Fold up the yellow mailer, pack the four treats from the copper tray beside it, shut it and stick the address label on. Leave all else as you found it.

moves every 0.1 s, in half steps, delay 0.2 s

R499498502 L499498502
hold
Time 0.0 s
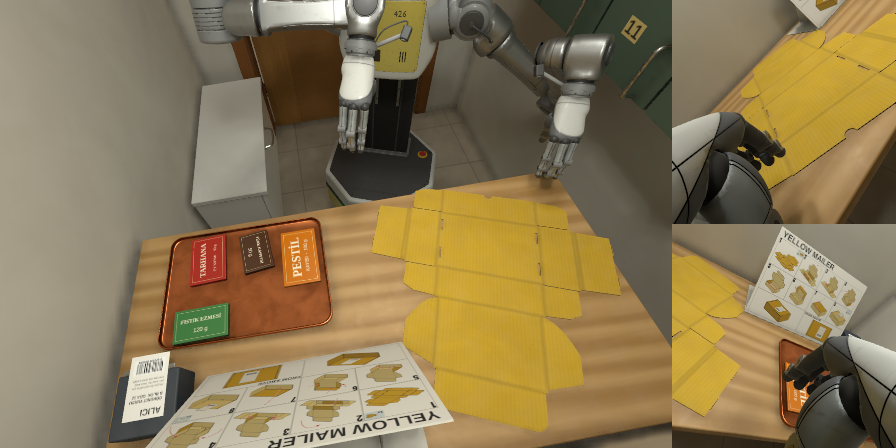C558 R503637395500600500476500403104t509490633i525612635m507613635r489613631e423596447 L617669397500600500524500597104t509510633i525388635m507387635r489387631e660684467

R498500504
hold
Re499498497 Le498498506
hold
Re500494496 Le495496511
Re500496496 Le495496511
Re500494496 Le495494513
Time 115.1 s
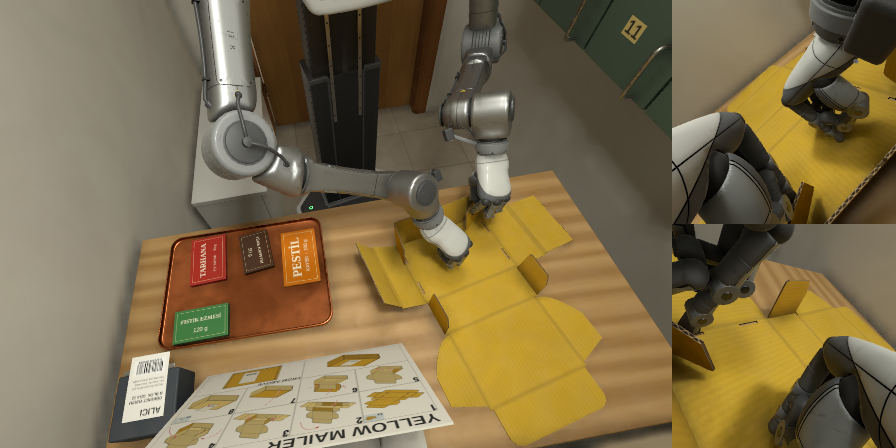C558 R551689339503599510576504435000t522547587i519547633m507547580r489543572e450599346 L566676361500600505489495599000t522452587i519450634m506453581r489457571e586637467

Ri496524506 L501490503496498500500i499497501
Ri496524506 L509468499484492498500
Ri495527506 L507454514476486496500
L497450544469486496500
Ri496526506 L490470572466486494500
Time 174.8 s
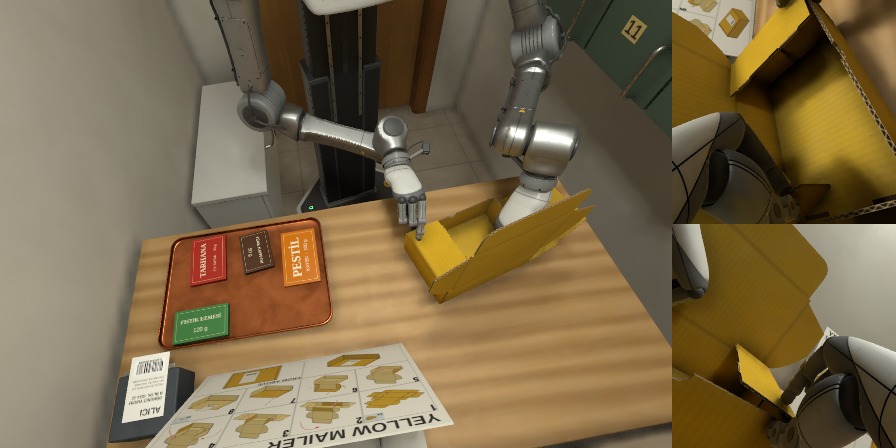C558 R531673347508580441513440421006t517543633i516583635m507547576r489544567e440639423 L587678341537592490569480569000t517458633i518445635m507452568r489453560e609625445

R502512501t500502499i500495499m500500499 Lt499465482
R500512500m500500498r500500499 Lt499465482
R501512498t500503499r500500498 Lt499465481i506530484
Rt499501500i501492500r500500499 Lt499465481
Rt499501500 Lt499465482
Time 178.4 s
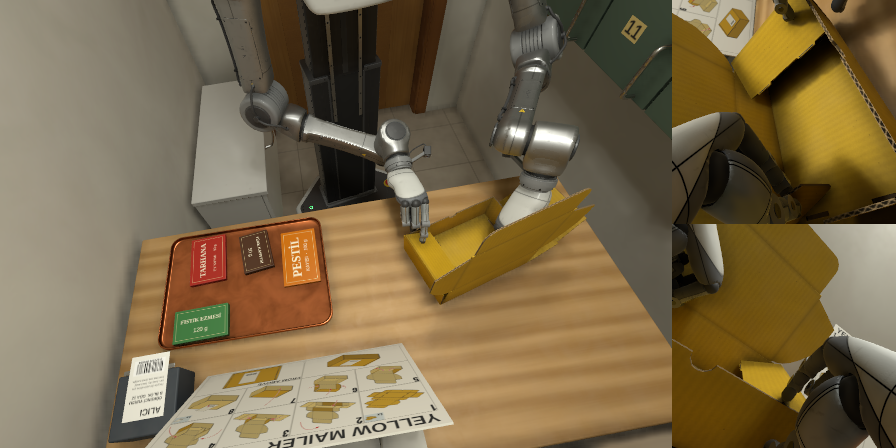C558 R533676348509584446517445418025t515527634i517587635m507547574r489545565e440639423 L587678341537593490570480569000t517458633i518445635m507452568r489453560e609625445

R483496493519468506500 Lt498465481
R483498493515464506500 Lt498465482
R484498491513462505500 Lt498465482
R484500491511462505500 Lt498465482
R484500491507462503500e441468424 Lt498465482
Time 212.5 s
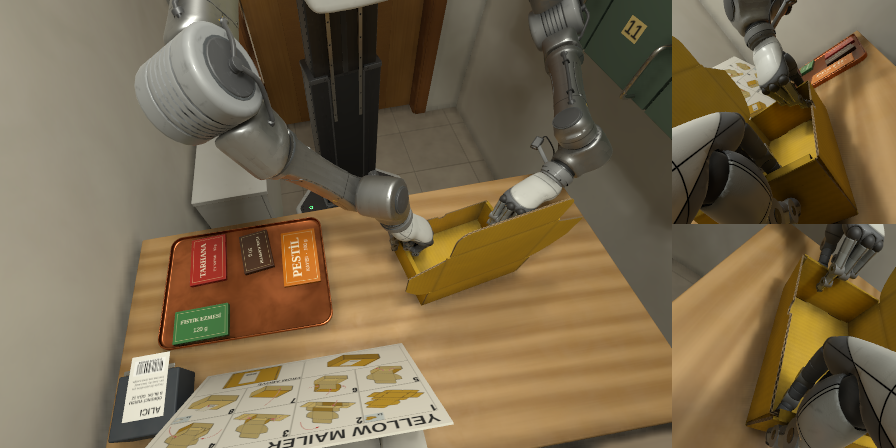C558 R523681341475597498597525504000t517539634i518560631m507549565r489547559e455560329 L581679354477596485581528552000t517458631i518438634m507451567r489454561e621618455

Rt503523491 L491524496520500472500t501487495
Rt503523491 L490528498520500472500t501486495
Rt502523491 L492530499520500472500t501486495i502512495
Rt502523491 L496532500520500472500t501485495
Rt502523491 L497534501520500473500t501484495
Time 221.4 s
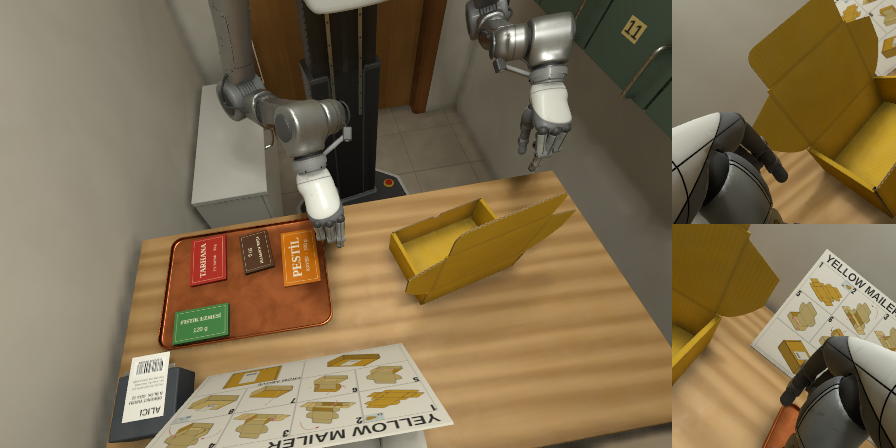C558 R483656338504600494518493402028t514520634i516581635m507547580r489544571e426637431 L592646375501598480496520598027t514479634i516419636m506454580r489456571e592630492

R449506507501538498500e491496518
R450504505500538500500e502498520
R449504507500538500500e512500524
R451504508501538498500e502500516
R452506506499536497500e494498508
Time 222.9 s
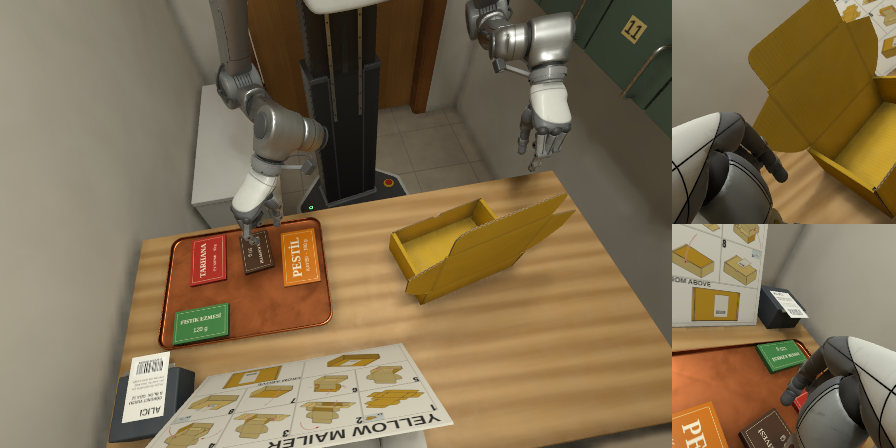C558 R444661342503600491425496434028t514520634i516581635m507547580r489544571e425636440 L592646375501598480496520598027t514479634i516419636m506454580r489456571e592630492

R456518506500538500500e506502492
R462530504500538500500e521506496
R473552502500538500500e536508497
R484560502500532500500e536506497
R494538504500518500500
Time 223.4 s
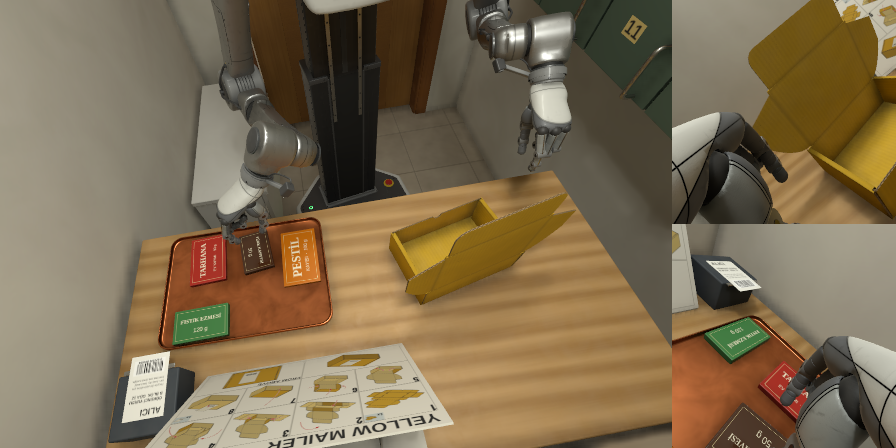C558 R434668343501600490407497464028t514520634i516581635m507547580r489544571e428637438 L592646375501598480496520598027t514479634i516419636m506454580r489456571e592630492

R498512504
hold
hold
hold
hold
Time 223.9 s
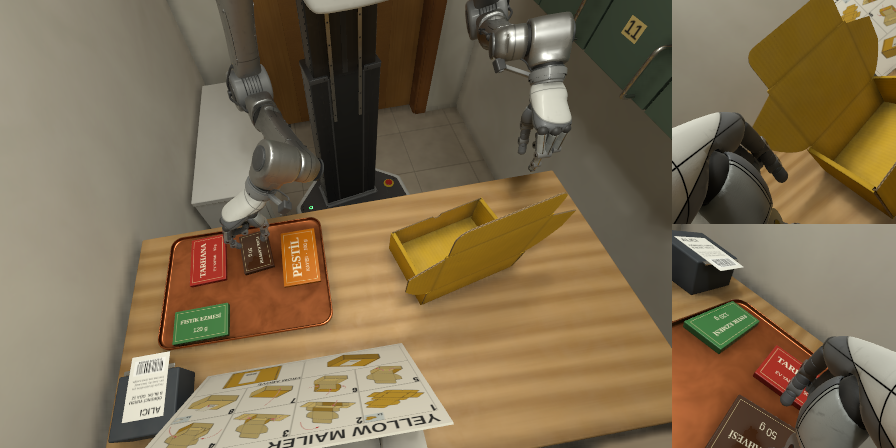C558 R434674344500600490404497471028t514520634i516581635m507547580r489544571e431637439 L592646375501598480496520598027t514479634i516419636m506454580r489456571e592630492

R498498499
R496498498
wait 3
Ri500501501
Rt499495501i501506502m499500507r500499503
Rt497486501i503516502m498508529r500497518
Rt496476500i505525500m498536549r498518548
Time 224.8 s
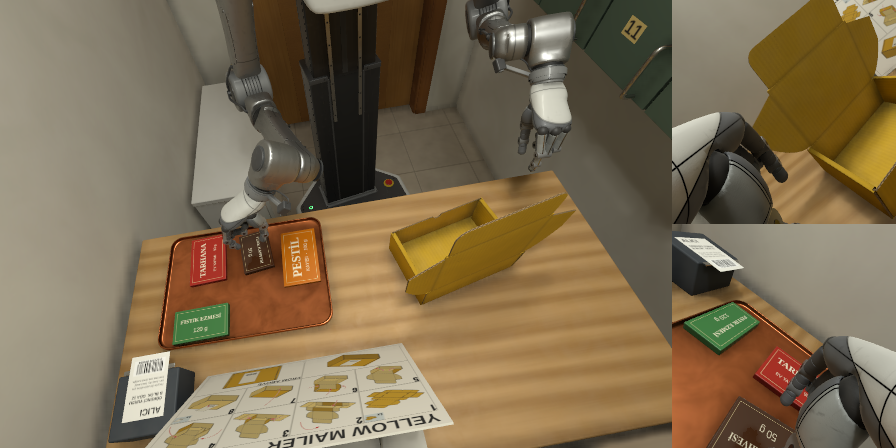C558 R433674343500600490404497471030t513519634i517583636m507547581r489543571e431637438 L592646375501598480496520598027t514479634i516419636m506454580r489456571e592630492

Rt496476498i506523498m500561545r497554556
Rt497483498i506514498m501556525r498568539
Rm502529505r501545513
Ri502502499m501511499r502520499
Rm500504500r502510498
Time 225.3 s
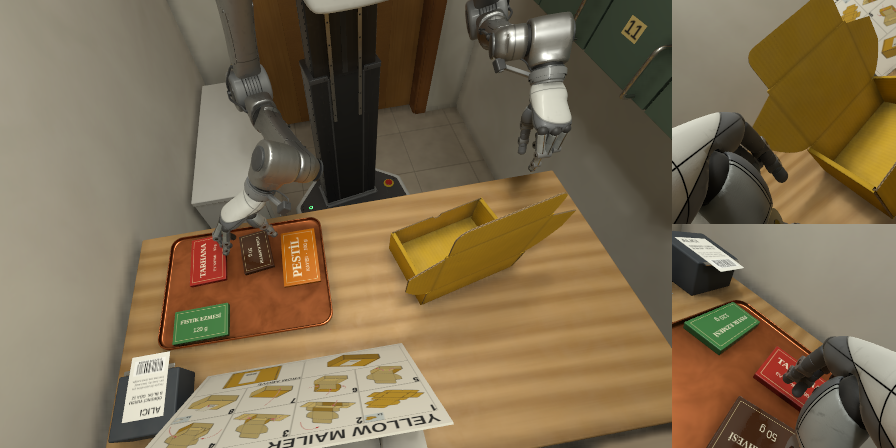C558 R433674343500600490404497471103t509490633i525610636m506608636r487604633e431637438 L592646375501598480496520598027t514479634i516419636m506454580r489456571e592630492

R499510502t500502501i500501500m500497501r501501499
R497540503t501505500i500499499m500495500e485498500
R494564504500502500500e468494498
R494558504t500503501i500497500e470494494
R497538503t500501501i500499500e474494494
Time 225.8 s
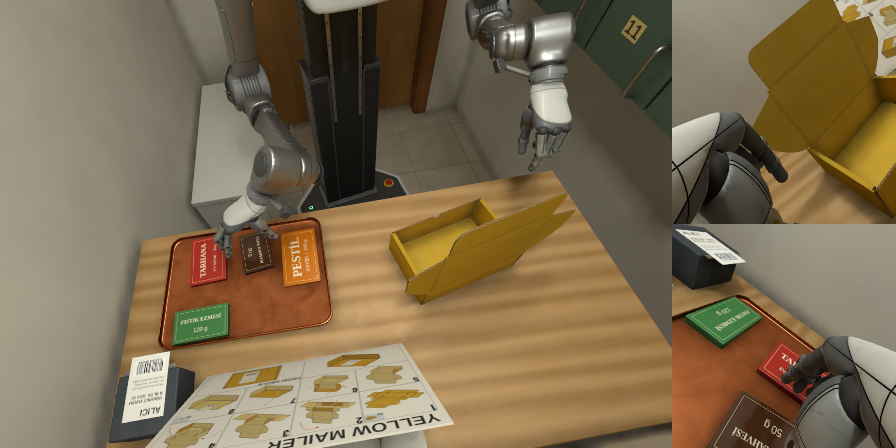C558 R433681344499600491404497472097t509493633i525607636m506606635r489607631e428637438 L592646375501598480496520598027t514479634i516419636m506454580r489456571e592630492

R499522502
R497514501t500499499
R499506502m500499500
Rt500505501i500496500m500498500
Rt500499500i500501500m500501500r500501500
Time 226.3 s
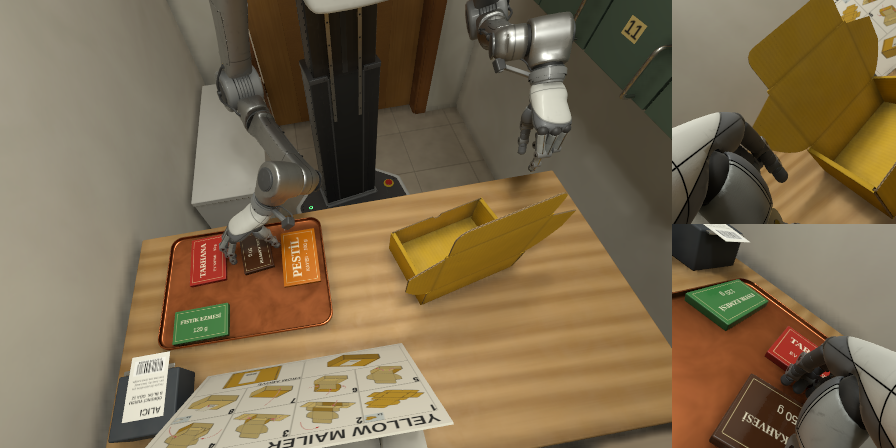C558 R432688344500600490404497472096t509494634i525606636m506606635r489607631e425636437 L592646375501598480496520598027t514479634i516419636m506454580r489456571e592630492

Rt500501500i500501500m500501500r499500500
Ri500498499m500497500r500498500
R499498502t501503500i500496500m500494501r500495500
R499496502t501504500i500496500m500494500r500495500
Ri500494500m500495500r500495500
Rt501503500i500495500m500495500r500495500
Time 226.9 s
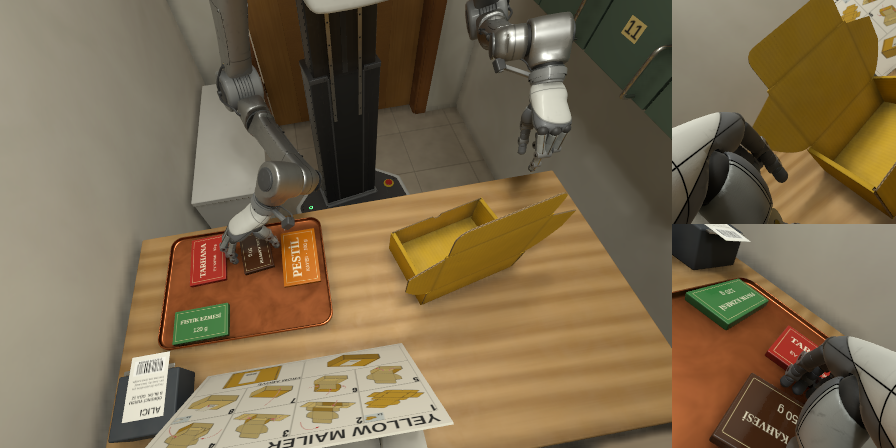C558 R432687344500600491404497472089t510497634i525602635m506602635r489604631e425636437 L592646375501598480496520598027t514479634i516419636m506454580r489456571e592630492

Rt501504500i500495500m500495500r500495500
Ri500495500m500495500r500495500
Rt501503500i500495500m500495500r500495500
Rt501504500i500495500m500495500r500495500
Ri500495500m500495500r500495500
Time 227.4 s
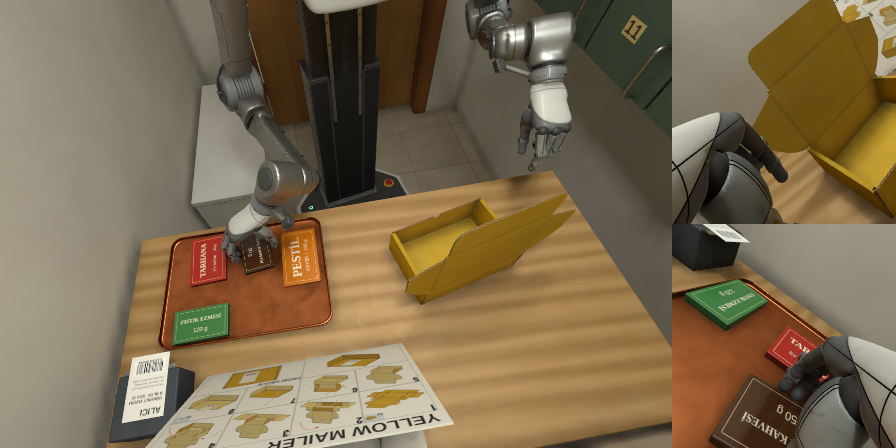C558 R432687344500600490404497472075t511503634i525594635m506594635r489596631e425636437 L592646375501598480496520598027t514479634i516419636m506454580r489456571e592630492

Rt500501500i500499500m501500500r500494500
Rt500510500i500496500m500498499
Rt501519500i500492500m500497499r500498500
Rt501523499i499490499m500495499r500498500
Rt501521500
Rt501522499i499488499m500493499
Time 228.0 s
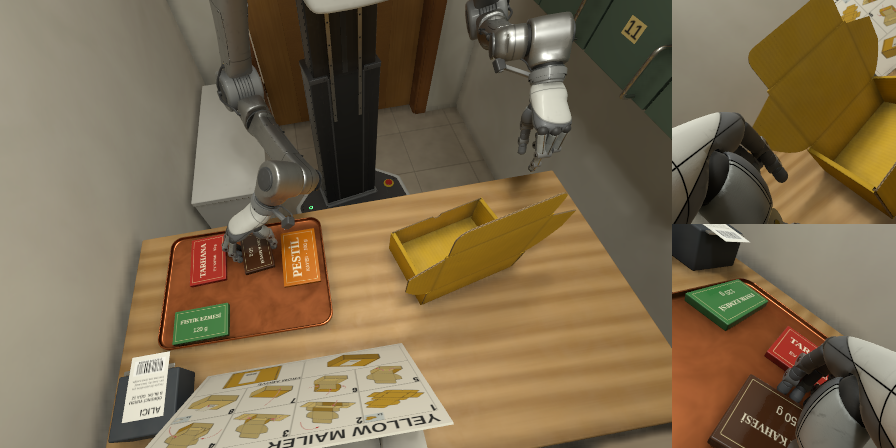C558 R432687344500600490404497472070t511505634i525591635m507592635r489592631e425636437 L592646375501598480497520598027t514479634i516419636m506454580r489456571e592630492

Rt501522499
Rt501522499
Rt501522499
Rt501522499
R499496502t501522499
R499486502t501522499
R502468501500498500500t501522499
R511432500500490500500t500522499e489498495
R522406500500482500500t500522499e483498489
R537402500500474500500t500522499e485498483
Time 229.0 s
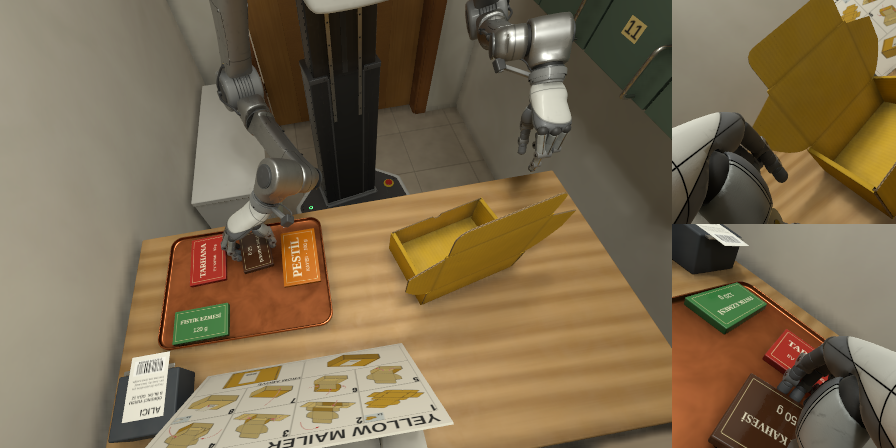C558 R433683344500600491404497471070t511505634i525591635m507591635r489592631e424636437 L592646375501598480497520598027t514479634i516419636m506454580r489456571e592630492

R551416497500468500500t500522499e489498478
R562438495502464501500t500522499e493500475
R570460494503462499500t500522499e495500474
R571476495501460498500t500522499e497500477
R573484496501460498500t500522499e498500478
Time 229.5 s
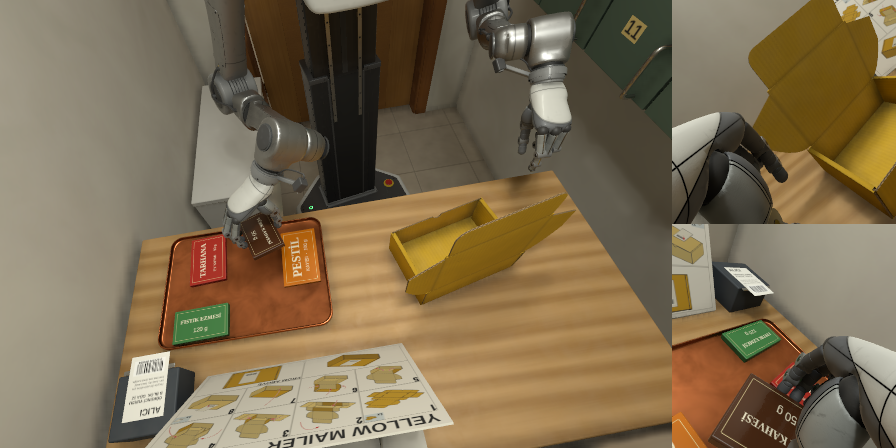C558 R445662343502600491416497447070t511505634i525591635m507591635r489592631e421635432 L592646375501598480496520598027t514479634i516419636m506454580r489456571e592630492

R575488496501460498500t500522499m500493500e500500474
R576492494501462498500t500522499e501500472
R574492494501462498500t500522499e501500470
R574492494501460498500t500522499e502500468
R574490494501460498500t500522499m500493499e504500465
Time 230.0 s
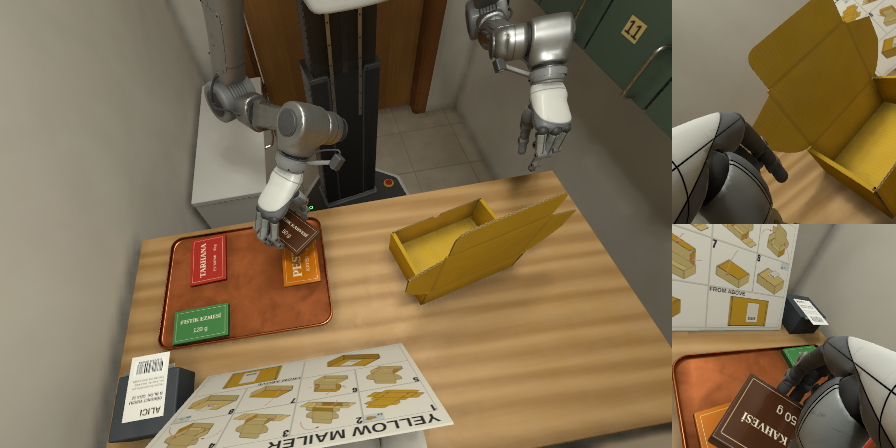C558 R465659341505600493439498421070t511505634i525591635m507591635r489592631e421636425 L592646375501598480496520598027t514479634i516419636m506454580r489456571e592630492

R576492494501460498500t500522499e504500463
R576490494501460498500t500522499e508498460
R576492494501460498500t500522499e510498459
R580492496501462498500t500522499e514498456
R584492496499462497500t500522499e520498452
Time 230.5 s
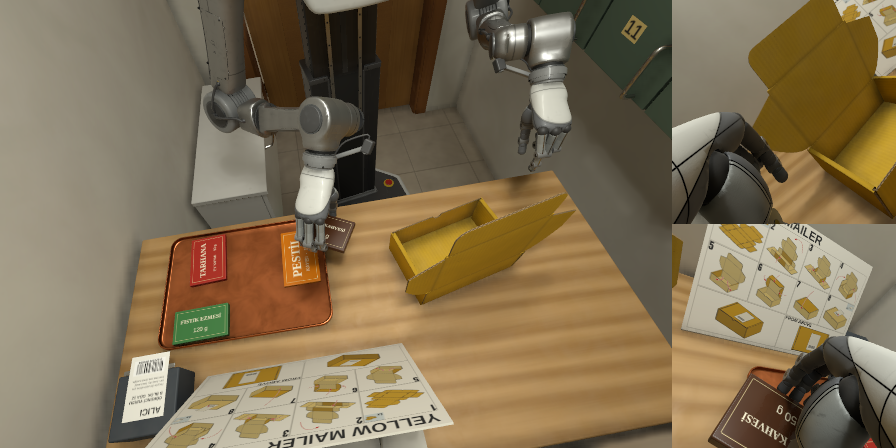C558 R485657339507600496471498404070t511505634i525591635m507591635r489592631e423635415 L592646375501598480496520598027t514479634i516419636m506454580r489456571e592630492

R593494495499460497500t500522499e529498449
R602496499501462498500t500522499e540498450
R608498499501464498500t500522499e551498450
R612500501501468498500t500522499e558496453
R613504503501472498500t500522499e565496458
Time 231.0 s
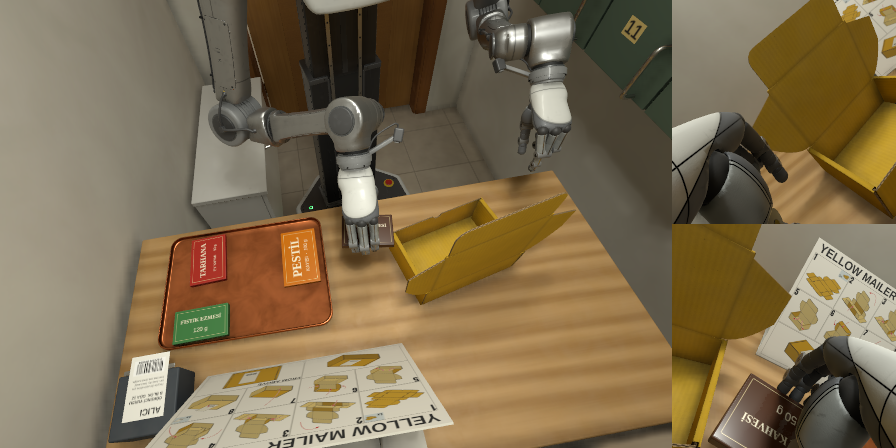C558 R509656338507600499505498400070t511505634i525591635m507591635r489592631e432635402 L592646375501598480496520598027t514479634i516419636m506454580r489456571e592630492

R612506505501474498500t499522499e568494461
R612508505501476498500t499522499e560484443
R611514504502478496500t499522499e551474428
R603530501502482496500t499522499e549470429
R582538499501488498500t499522499e545478454
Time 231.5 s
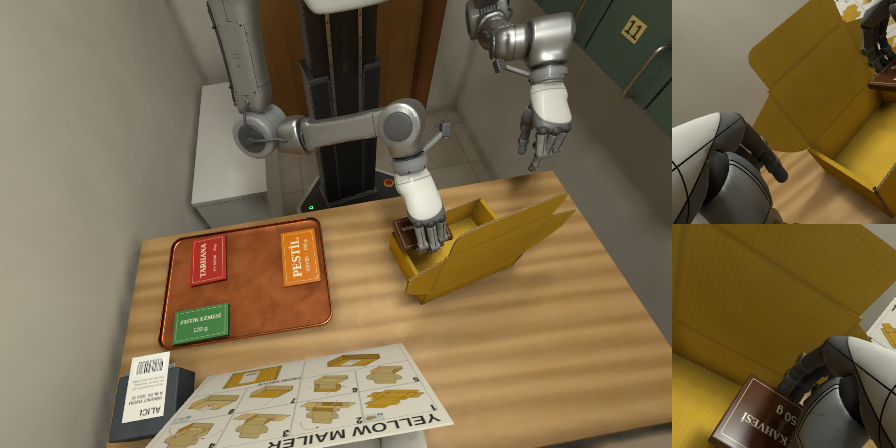C558 R539658339507600501529499404070t511505634i525591635m507591635r489592631e449631388 L592646375501598480496520598027t514479634i516419636m506454580r489456571e592630492

R546524499t499522499e527488481
Rt499522499
Rt499522499
R496498500499500497500t499522499
Rt499522499
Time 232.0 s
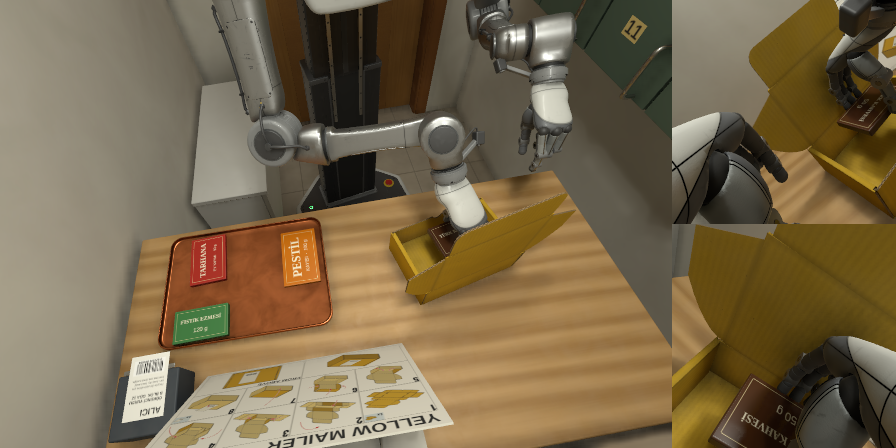C558 R554664338507600502536499407070t511505634i525591635m507591635r489592631e455628382 L592646375501598480496520598027t514479634i516419636m506454580r489456571e592630492

Rt499522499
R500506500t499522499
R502530501t499522499
R504554502t499522499
R502566501t499522499
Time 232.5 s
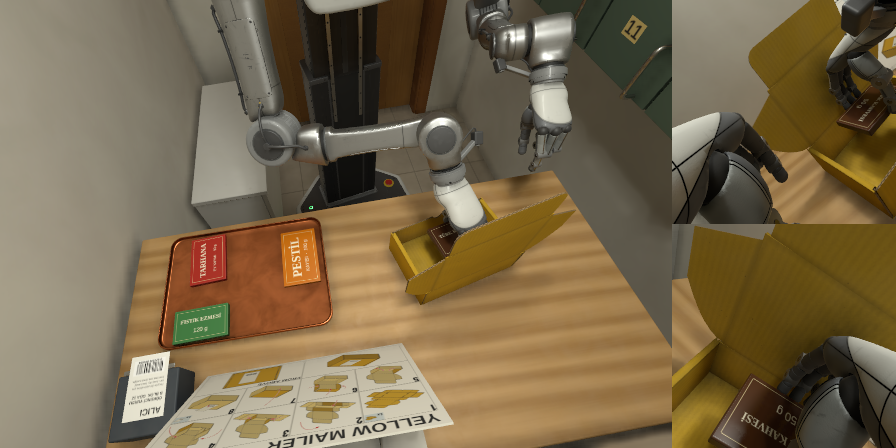C558 R554665338508600502536499407070t511505634i525591635m507591635r489592631e455629383 L592646375501598480496520598027t514479634i516419636m506454580r489456571e592630492

R497566501t499522499
R495566502t499522499e499504508
R497560503t499522499
R497546501t499522499
R497530501t499522499
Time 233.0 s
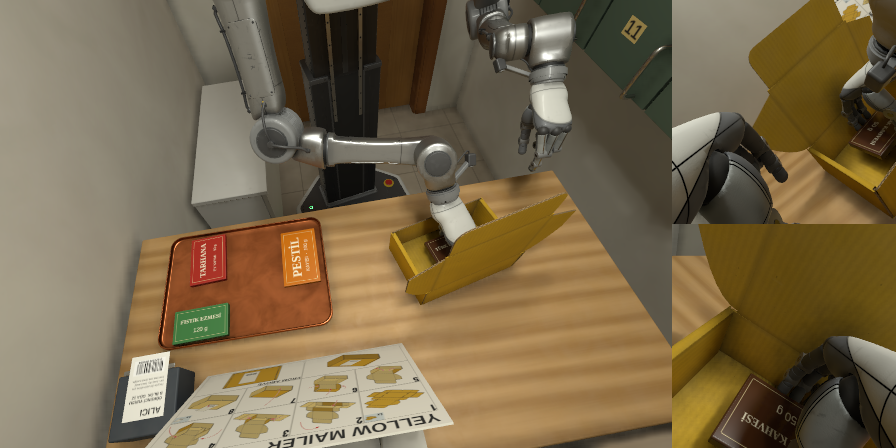C558 R554683338508600502536499407070t511505634i525591635m507591635r489592631e456630386 L592646375501598480496520598027t514479634i516419636m506454580r489456571e592630492

R497518501t499522499
R497510501t499522499
Rt499522499
Rt499522499
Rt499522499
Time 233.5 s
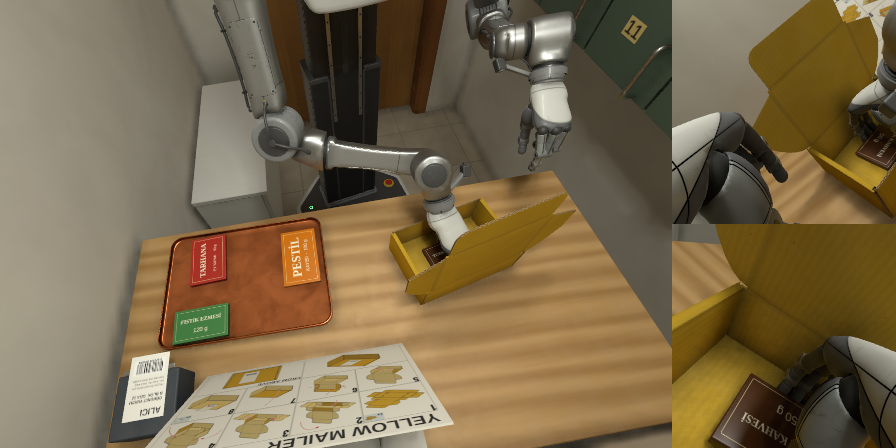C558 R554688338509600501536498407070t511505634i525591635m507591635r489591631e456631387 L592646375501598480497520598027t514479634i516419636m506454580r489456571e592630492

Rt499522499
R498498499500500500500t499522499
Rt499522499
Rt499523499
Rt499522499
R497500503t498522499
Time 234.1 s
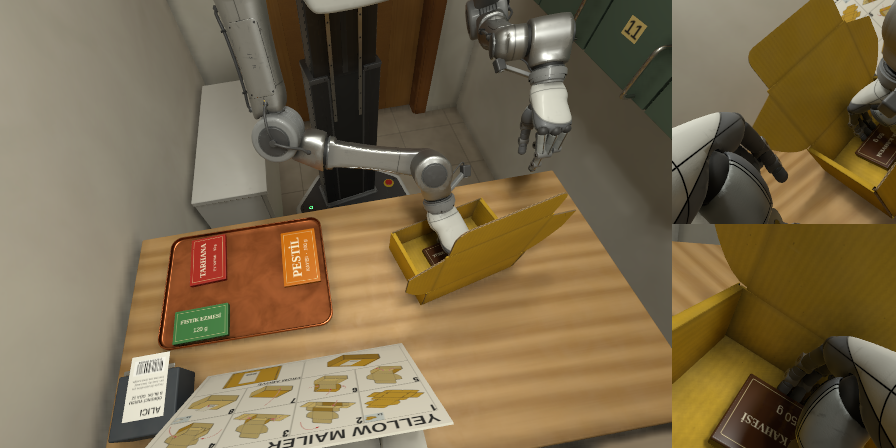C558 R554688338509600501537498407070t511505634i525590635m507591635r489591631e456631387 L592646375501598480496520598027t514479634i516419636m506454580r489456571e592630492

R497498501t498523499
Rt498523499
Rt498522499
Rt498522499i500489500
R497500501t499515500i500493500m500496500r500498500
R497504503t500503500i500498500m500499500r500499500
R497508503502500501500t500499500i499500500m500501500r500501500
Ri500501500
Rt500499500i500501500m500501500r500501500
Ri500501500m500502501r500502500
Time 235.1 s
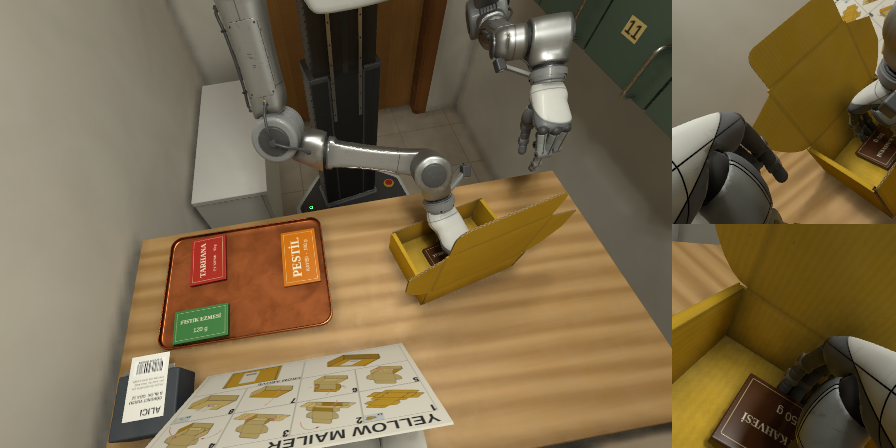C558 R554688338508600501537498407073t511503634i525592635m507592635r489592632e456631387 L592646375501598480496520598027t514479634i516419636m506454580r489456571e592630492

Rt499497500i500504500m500505501r500504500
Rt499494500i500508500m500511501r500508500
Rt499494500m500512501
Rt499495500m500514501
Rt500499500m499512501
R496502500t500502500m500506501
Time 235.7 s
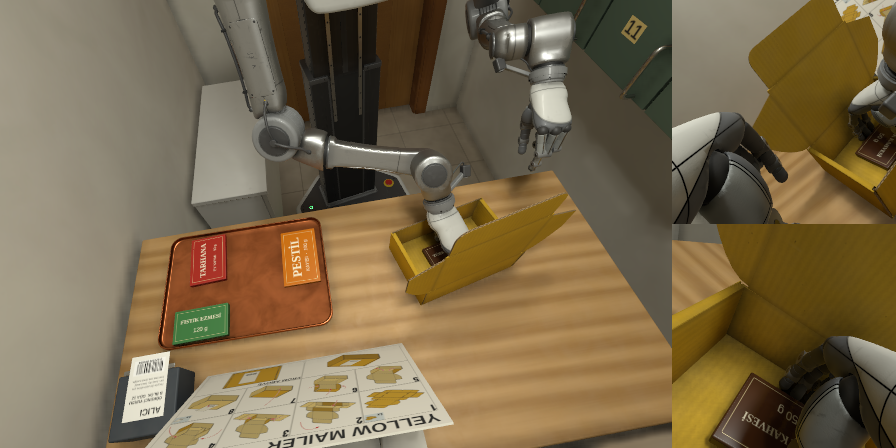C558 R554688338508600501536498407087t510496634i525600635m507598635r489601632e456631387 L592646375501598480496520598027t514479634i516419636m506454580r489456571e592630492

R496494500t501504500m500502501
R496476498t501504500
R498450499t500503501i500498501m500497500
R497418503t500510501i500494501m500495500
R487400505500502500500t500501500i500501500m500499500e489492478 L497498503
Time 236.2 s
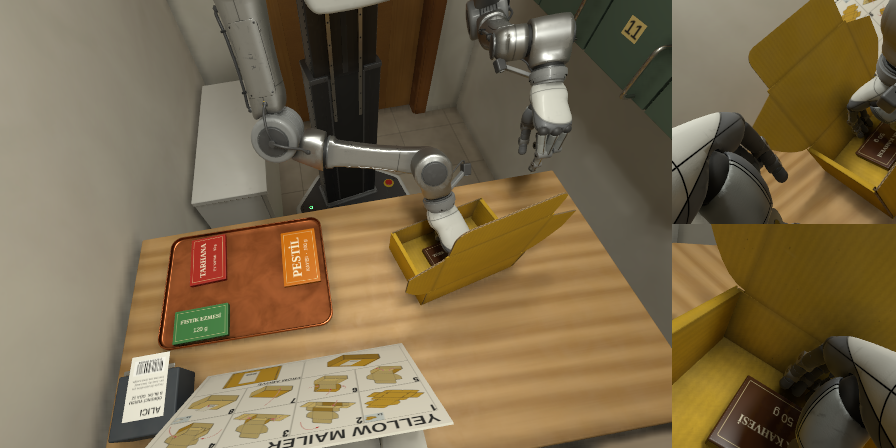C558 R554683338508600502536499407084t510500634i525600635m507602636r489601632e455631387 L592646375501598480496520598027t514479634i516419636m506454580r489456571e592630492

R466398503500508500500t500504500i500498500e482494482
R444412501500514500500t499496499i500504499e472498495
R420436500502522501500e461506512
R400458500501528503500e450510523
R392474501499532502500e444512531
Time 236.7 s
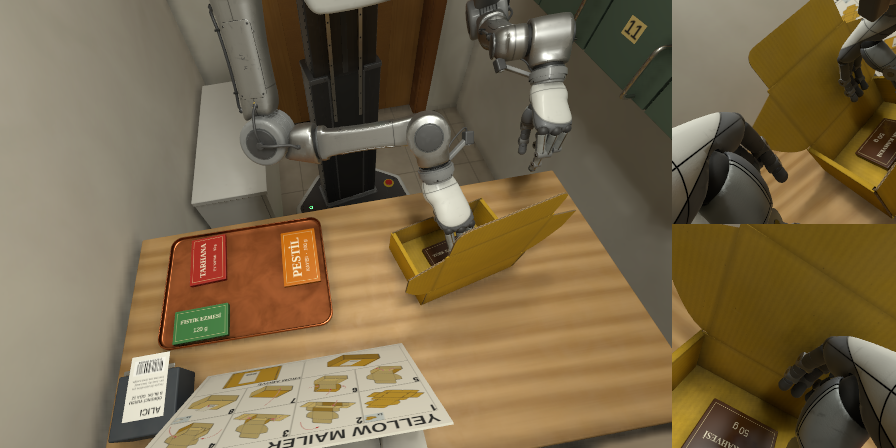C558 R543660338509600501527498404081t511503634i525600635m507600636r489601632e448630386 L592646375501598480497520598027t514479634i516419636m506454580r489456571e592630492

R389482497499534502500e442510535
R387486497499534502500e444508537
R390488498501536503500e448506537
R398492501501538503500e459506537
R409496501499538502500e470506537
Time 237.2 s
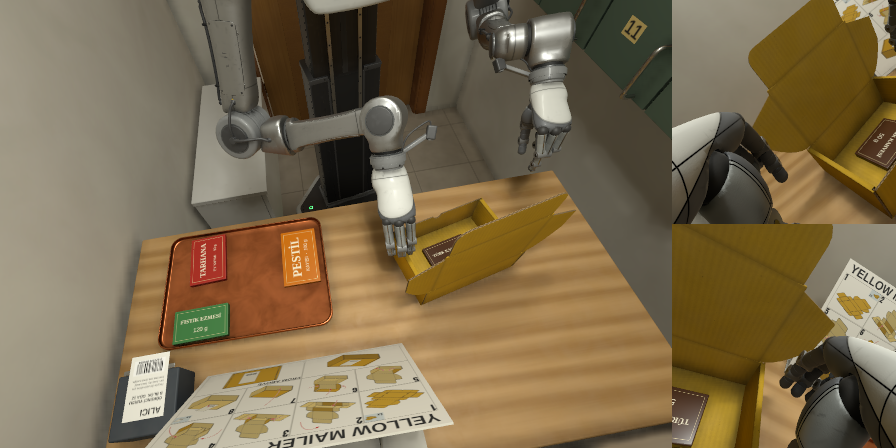C558 R515655338509600498497499400083t511501634i525601635m507600636r489601632e433633395 L592646375501598480497520598027t514479634i516419636m506454580r489456571e592630492

R421500502499538502500e481506535
R429502503499538502500e491506533
R436506504499540502500e498508532
R440506504499540502500e503508529
R445508503499540502500e506506526
